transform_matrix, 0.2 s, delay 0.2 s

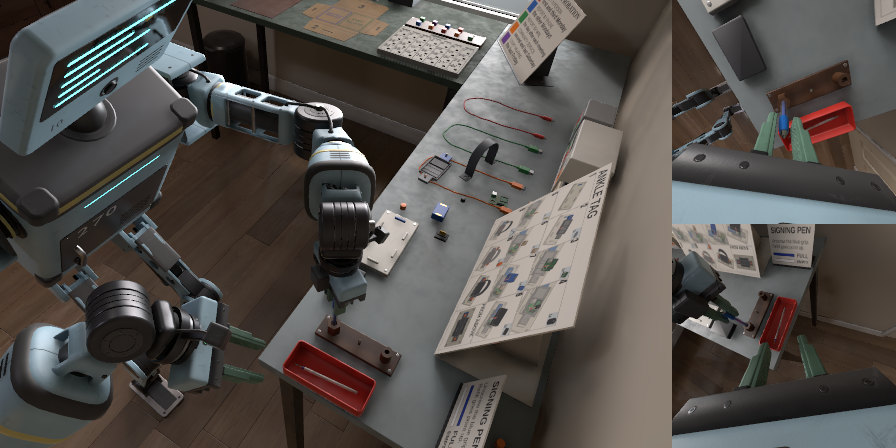R 577 -128 190, 49 45 -75, 56 -82 -12, 38. L 604 63 115, 0 -1 -100, 83 -56 1, 21. Camera 798 -313 806, -32 58 -75, 85 53 5
right matrix: 0.667 0.561 0.490 0.577 0.362 -0.819 0.445 -0.128 0.651 -0.119 -0.750 0.190; gripper: 0.038
left matrix: 0.557 0.830 0.004 0.604 0.830 -0.557 -0.006 0.063 -0.003 0.007 -1.000 0.115; gripper: 0.021

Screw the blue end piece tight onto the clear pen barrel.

left matrix: -0.171 0.985 0.000 0.604 0.985 0.171 -0.008 0.063 -0.008 -0.001 -1.000 0.115; gripper: 0.009
